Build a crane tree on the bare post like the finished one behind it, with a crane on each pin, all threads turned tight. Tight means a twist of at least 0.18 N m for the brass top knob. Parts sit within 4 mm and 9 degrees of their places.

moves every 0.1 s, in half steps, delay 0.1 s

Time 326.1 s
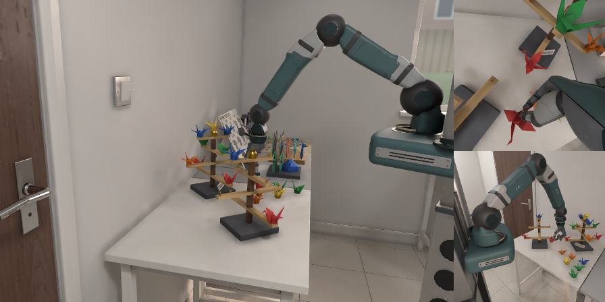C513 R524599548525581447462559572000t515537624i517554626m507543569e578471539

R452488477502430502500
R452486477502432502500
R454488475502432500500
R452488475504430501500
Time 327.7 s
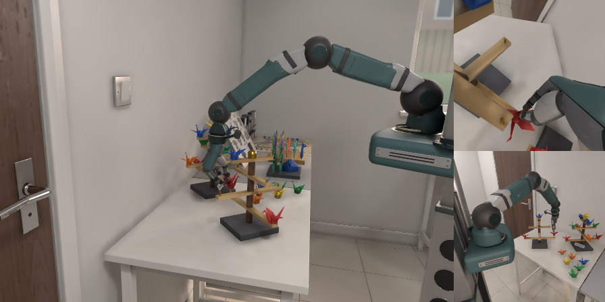C513 R497597535550583526424556467000t515537625i517554626m507543569e565489525

hold
R500506502500502498500
R498510502499502496500
R498514502
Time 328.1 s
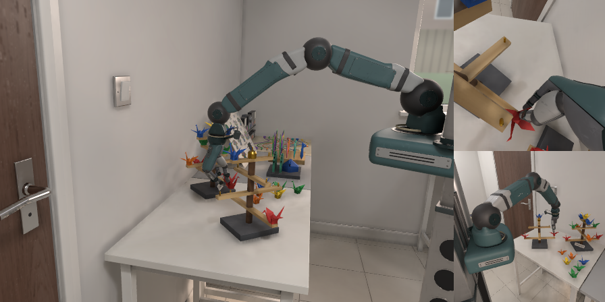C513 R497597535551582525424557468000t515537625i517554626m507543569e565490525

R500514502500502498500
R500512500
R500514500500500500500
R500514498
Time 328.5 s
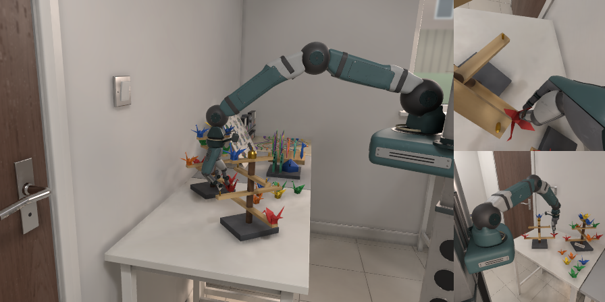C513 R497600535552582525425558468000t515537625i517554626m507543569e564493525

R500514498
hold
hold
hold
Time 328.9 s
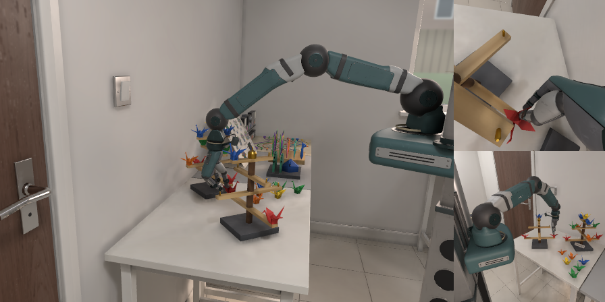C513 R497602535552582525425558468000t515537625i517554626m507543569e563495525

Rt501502499i500498499
Rt500501500i500499500
Rt500498500i500502500
Rt500496500i500504500
Rt500493500i499507500m500500501
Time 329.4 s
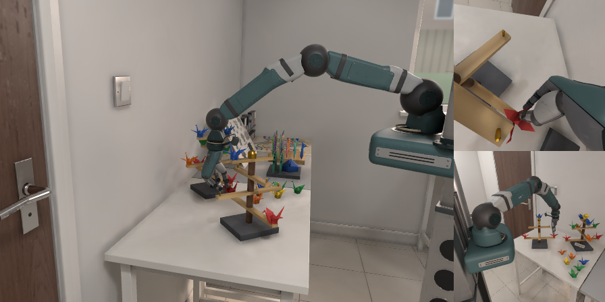C513 R497602535552582525425558468000t515536625i516555626m507543569e563494525

Rt500496500i499506500m500500502
Rm500500502
Rt500501500m500500502
Rm500500502
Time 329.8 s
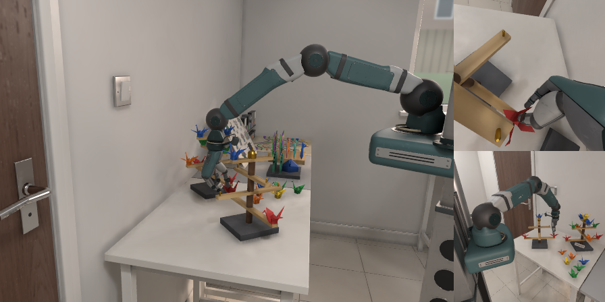C513 R497602535552582525425558468007t515531625i516561626m507544571e563494525

R498498500m500500502
R494490499m500500502
R485478493500498500500
R483462494500492500500
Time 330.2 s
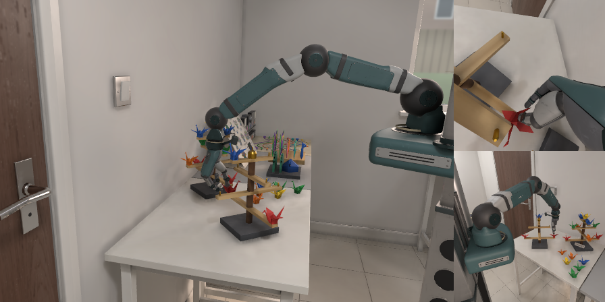C513 R496601535552582525425558468006t515532625i516562626m507543574e563495525

R486452499500484500500
R497448512500470500500
R517454526502454498500
R534462541502442498500
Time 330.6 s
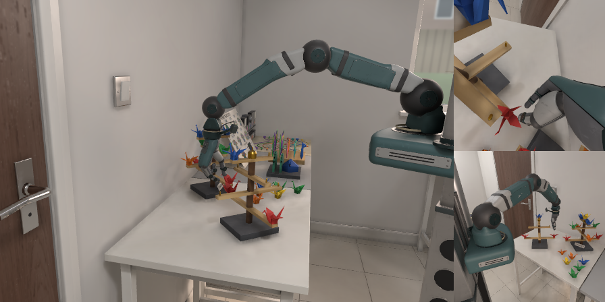C513 R494591536547582534431558456006t515532625i516562626m507543574e564491524

R547470546502436498500
R558478550502434498500
R568486552503434497500
R582496556501434496500
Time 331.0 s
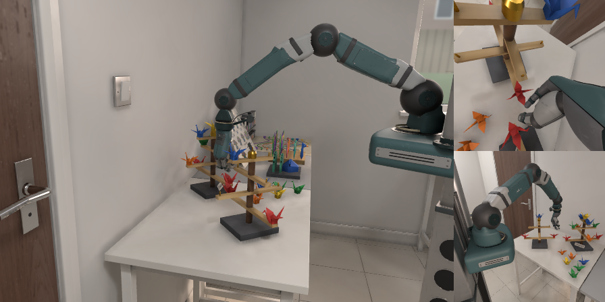C513 R504586546527581553458559431006t515532625i516562626m507543574e570479527

R595504559501436496500
R609512560500440498500
R618520558500444498500
R621526554500448498500
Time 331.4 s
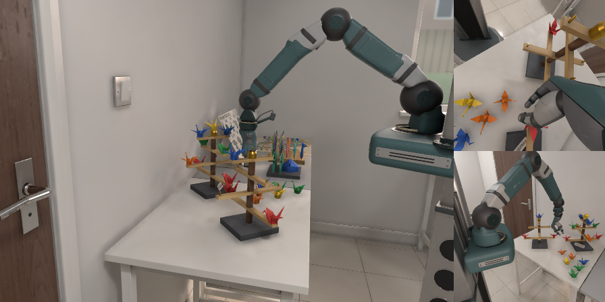C513 R523587559502580561493561421006t515532625i516562626m507543574e579467532

R621530552500454498500
R620534550500458498500
R620536550500462498500
R620538550498464498500
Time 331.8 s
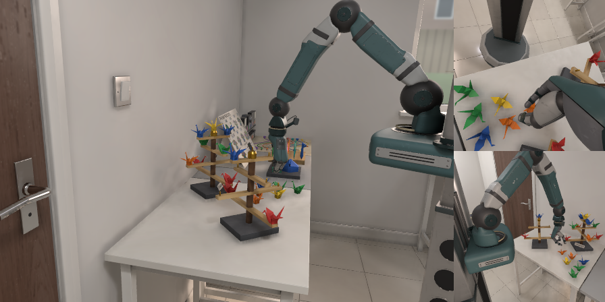C513 R548594569483579559520561423006t515532625i516562626m507543574e589460539

R620540550498468498500
R612542548498472498500
R602546546498476498500
R579548539500482500500
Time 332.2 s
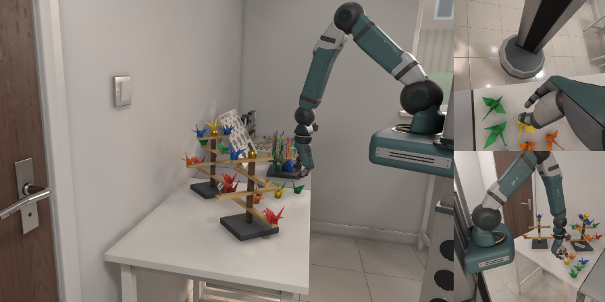C513 R569601578472580554536561429006t515532625i516562626m507543574e595459550

R551546530500490500500
R526534520
hold
R502504502500500500500
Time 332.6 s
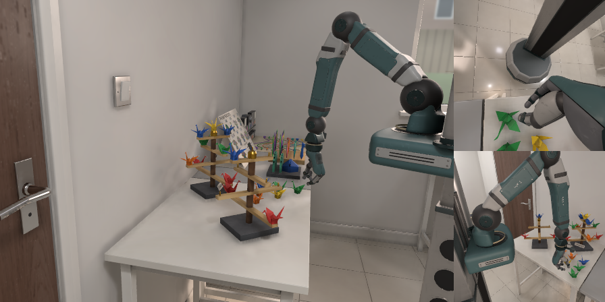C513 R581610585468580551543560433006t515532625i516562626m507543574e598465561

hold
hold
R497510503
R497520505
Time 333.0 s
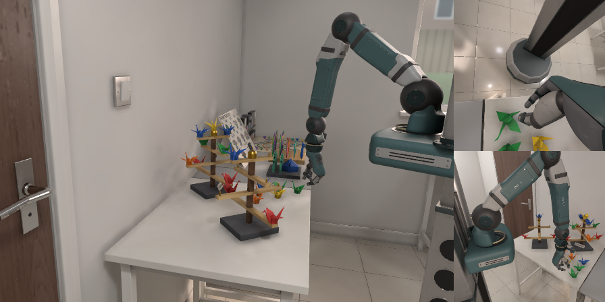C513 R581610585468580551543560433006t515532625i516562626m507543574e598465561

R496528509500502500500
R493532511
R493532513
R491528514500502500500
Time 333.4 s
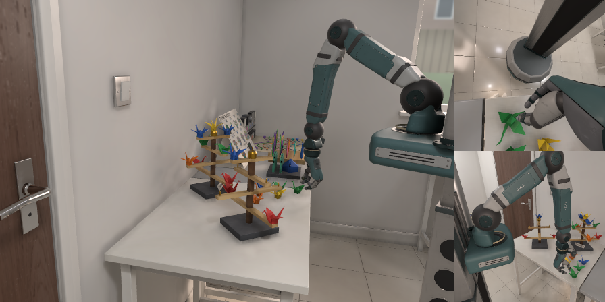C513 R580617587468580551542560432006t515532625i516562626m507543574e595470564

R491524514
R491520514
R496512509
hold
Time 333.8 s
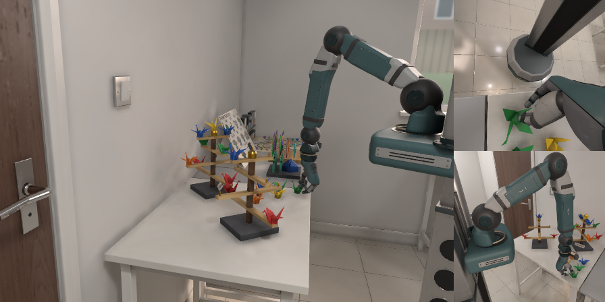C513 R578621590469580551542560432006t515532625i516562626m507543574e593476567

R500500500
hold
Rt500507500i500494500
hold
Rt500507500i501494500
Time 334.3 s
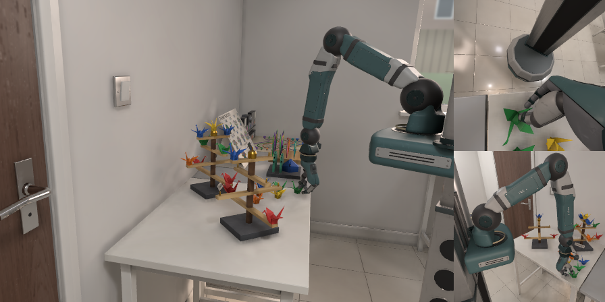C513 R578622590469580551542560432002t515535625i516559626m507543574e593476567

Rt500507500i501494500
Rt500504499i501496499
Rt500504498i500495498m500500498
R500496500i500495498m500500497
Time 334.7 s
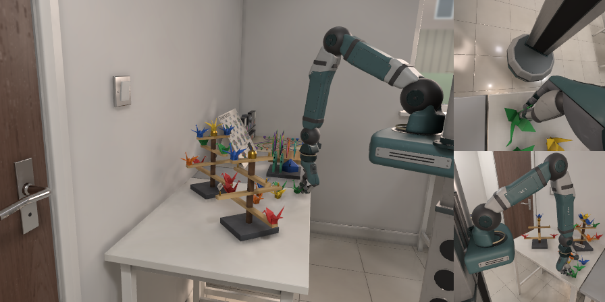C513 R578622590469580551542560432000t515538626i516555627m507543574e593476567

R498478498i500499499m500500497
R494454492500504500500t501506498i500500499m500500497
R476434478500512500500
R455424463500520500500
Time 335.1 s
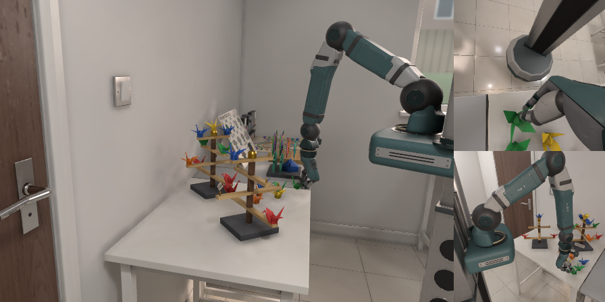C513 R577615589470580552540560431000t515536625i516553626m507544570e594472565

R436426446502530500500
R422434435502538502500
R414440429502542502500
R408446426500546502500
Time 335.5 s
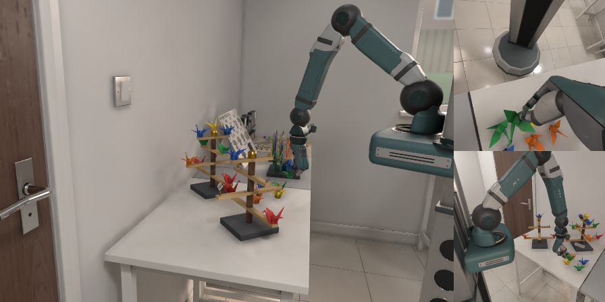C513 R564600577482579558523561424000t515536625i516553626m507544569e593461550

R406448425500548502500
R406450425500550502500
R406450425500554502500
R408450426499556504500
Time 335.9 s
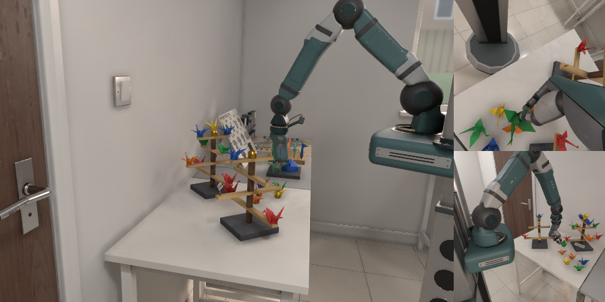C513 R545589562502579561494561421000t515536625i516553626m507544569e590457537

R408450426499558504500
R408450428497560503500
R407452430498562502500
R409452430497562503500
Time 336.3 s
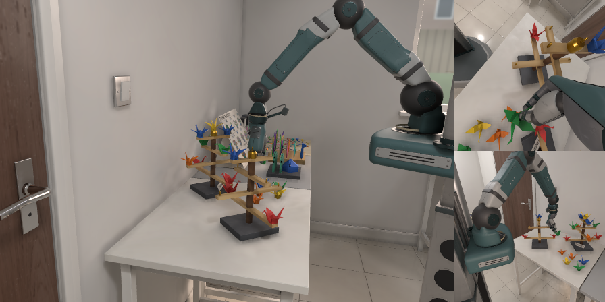C513 R527578546525580554460559430000t515536625i516553626m507544569e586458528

R413456433497562503500
R416460436497560503500
R427470444498554502500
R439482453498546502500
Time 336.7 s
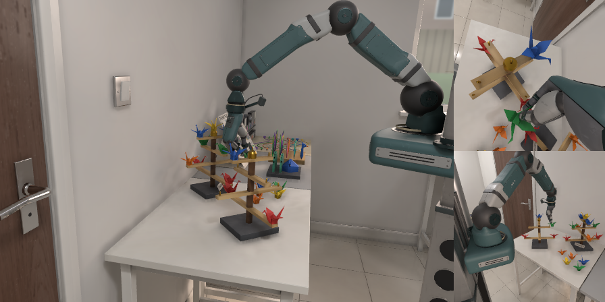C513 R512570533542582539436557449000t515536625i516553626m507544569e580463522

R460498468498532502500
R478510481500520502500
R492510492t502506498i500501499
R498506498500502502500
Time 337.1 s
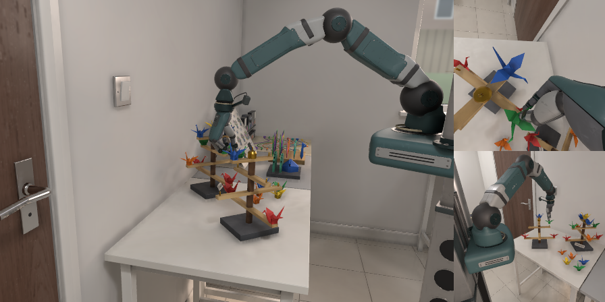C513 R502569525550582525424556467000t515536625i516553626m507544569e575469519

hold
hold
R500504500501498504500
R498510500500498508500
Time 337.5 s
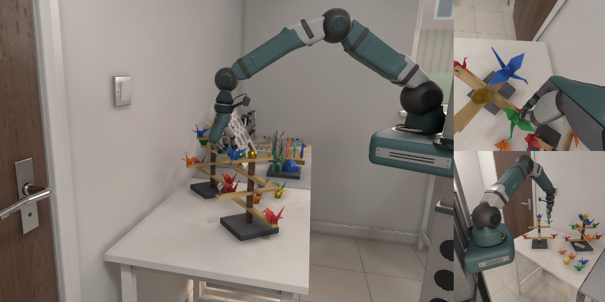C513 R502570525550583526424556467000t516536625i516553626m507544569e575469519

R500512500500498508500
R500512500501498506500
R498512500
R498512500
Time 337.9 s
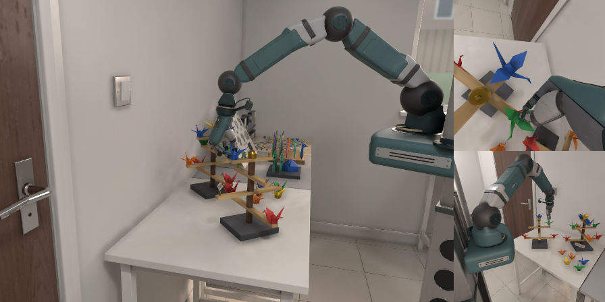C513 R502572525545585527422552466000t516536625i516553626m507544569e576468519

R500514502
R502514502
R502510500
hold
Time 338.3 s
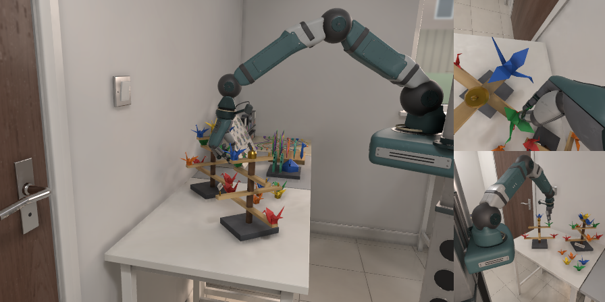C513 R502575525545585527422552466000t516536625i516553626m507544569e575469519

R500500500
hold
Rt501505499
Rt500502500
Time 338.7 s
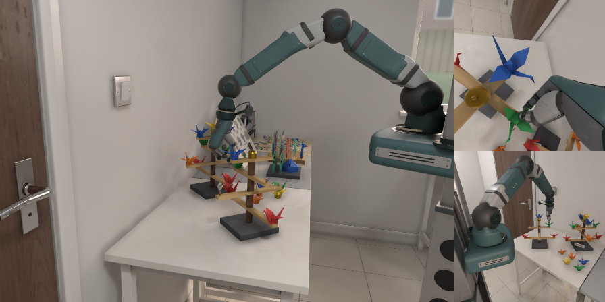C513 R502575525545585527422552466000t516536625i516553626m507544569e575470519

Rt500499500i500501500
Rt500497500i499504501
Rt500495500i499506501
Rt500493499i498517501m500500502
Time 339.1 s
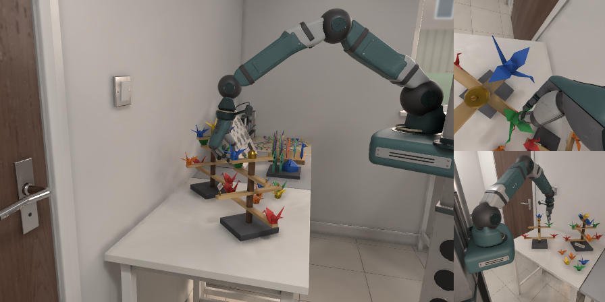C513 R502575525545585527422552466000t516534625i516553626m507544569e575470519

Rt500497499i499509499m500500503
Rt500501499i500504498m500500504
Rt499503500
hold
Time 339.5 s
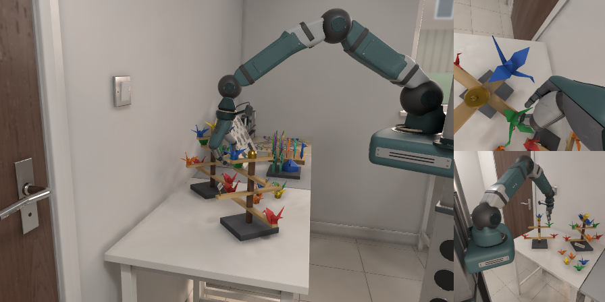C513 R502575525545585527422552466008t516530624i515562625m507543573e575470519

hold
R498498500
R498496500
R493484494
R486468491500498500500
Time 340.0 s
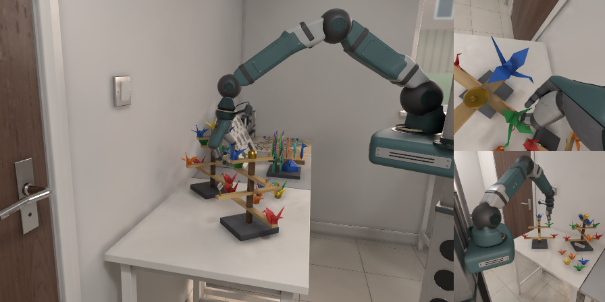C513 R501575525545585527422552466006t515532625i516562625m507544574e575470519

R487454493500490500500
R498450502502480498500
R517454514505464497500
R537464527505448497500
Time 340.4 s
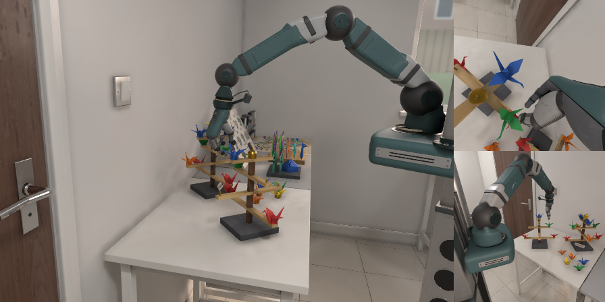C513 R500565524542585532426553458006t515532625i516562625m507544574e577468518

R552478534507440495500
R561488540505438495500
R567500546505438495500
R573512549505438495500
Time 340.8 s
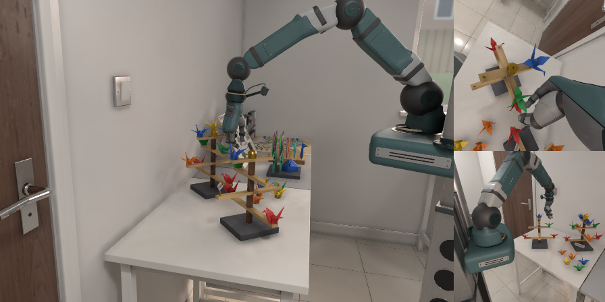C513 R510561533526582551451557434006t515532625i516562625m507544574e584459520

R580528553506438493500
R586542556504440493500
R589558559503442495500
R591570560503444495500
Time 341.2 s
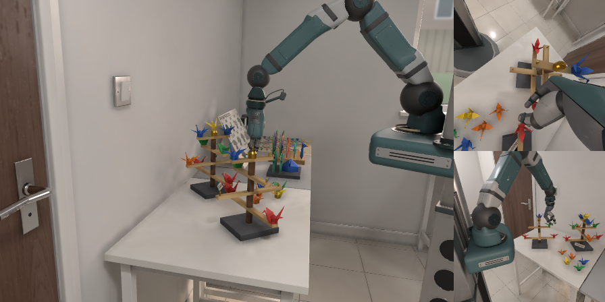C513 R526568544504580560486560421006t515532625i516562625m507544574e591453523

R587580559501448494500
R583588558501452494500
R577594557501456496500
R574596554501460496500
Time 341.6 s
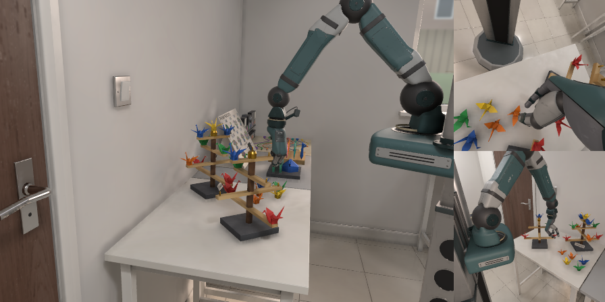C513 R542583555486579560514561422006t515532625i516562625m507544574e592453530

R565592550499466496500
R554588543498472498500
R535574535500482498500
R519556525500490500500
